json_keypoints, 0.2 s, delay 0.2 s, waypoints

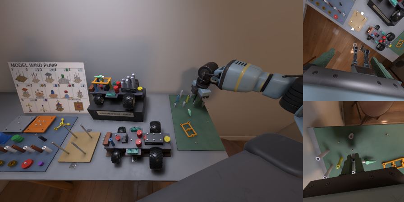R 538 -443 63, 1 0 -100, -99 16 -1, 10. L 367 225 464, 0 0 -100, 0 -100 0, 110. Base. Head -20 45. Camera 190 -28 534, 67 -24 -71, -34 -94 0
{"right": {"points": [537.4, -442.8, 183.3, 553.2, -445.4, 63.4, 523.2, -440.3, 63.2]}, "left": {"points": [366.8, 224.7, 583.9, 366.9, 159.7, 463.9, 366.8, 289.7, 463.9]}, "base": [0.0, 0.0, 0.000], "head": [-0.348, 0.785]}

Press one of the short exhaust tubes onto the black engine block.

{"right": {"points": [514.2, -377.4, 231.1, 524.3, -378.7, 111.1, 504.3, -375.2, 111.1]}, "left": {"points": [367.1, 224.6, 584.0, 367.1, 159.5, 464.0, 367.1, 289.5, 464.0]}, "base": [-0.1, -0.1, 0.000], "head": [-0.344, 0.773]}
